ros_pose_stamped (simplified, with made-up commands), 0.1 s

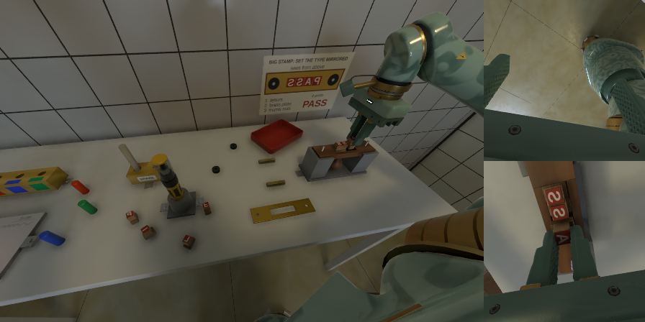R 371 -491 906, 1 1 -100, 93 -36 0, 15. L 342 455 1149, 0 0 -100, 0 -100 0, 110. Base. Head -31 45. Camera 231 -42 1177, 60 -37 -71, -52 -85 0
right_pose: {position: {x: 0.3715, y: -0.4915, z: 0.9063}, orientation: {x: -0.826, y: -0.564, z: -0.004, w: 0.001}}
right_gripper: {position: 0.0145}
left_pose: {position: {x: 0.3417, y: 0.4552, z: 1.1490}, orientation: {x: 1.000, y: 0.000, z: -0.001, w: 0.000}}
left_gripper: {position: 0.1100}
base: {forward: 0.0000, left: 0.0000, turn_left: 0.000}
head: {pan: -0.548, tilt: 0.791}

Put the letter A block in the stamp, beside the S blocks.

right_pose: {position: {x: 0.3714, y: -0.4914, z: 0.9053}, orientation: {x: -0.826, y: -0.564, z: -0.005, w: 0.000}}
right_gripper: {position: 0.0000}
left_pose: {position: {x: 0.3415, y: 0.4553, z: 1.1491}, orientation: {x: 1.000, y: 0.000, z: -0.001, w: 0.000}}
